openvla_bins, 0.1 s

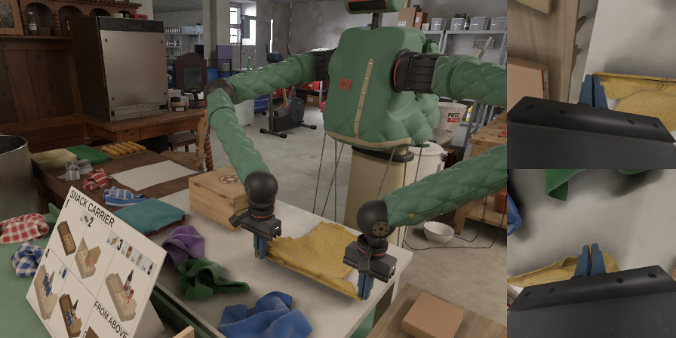R 19 242 970, -1 93 36, -74 -25 63, 5. L 276 309 844, -2 93 36, -74 -25 62, 2. Camera 616, 2 -94 -35

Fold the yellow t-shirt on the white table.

128 128 128 128 128 128 0 128 128 128 128 128 128 0
